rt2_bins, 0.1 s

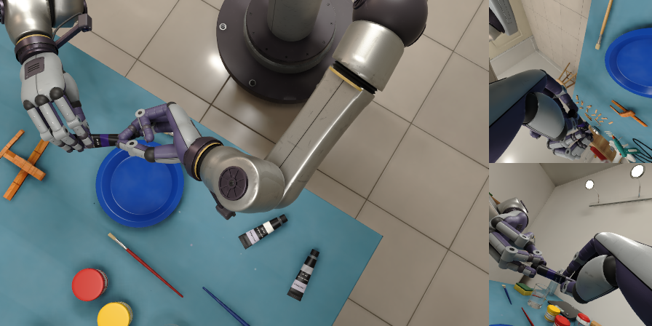R 744 37 938, 37 78 -50, 35 38 86, 2, tips 17 40 137, 23 59 138, 5 57 137, -12 54 132. L 704 93 938, 62 -74 -25, 75 47 47, 0, tips 13 -44 135, 24 -68 138, 6 -50 131, -11 -28 73. Camera 716 344 1683, -13 -10 -99, -61 79 0

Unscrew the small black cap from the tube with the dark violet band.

0 128 128 128 128 128 128 255 128 128 128 128 128 128 128 128 128 128 128 128 128 128 127 118 136 130 255 128 128 128 128 128 128 128 128 128 128 128 128
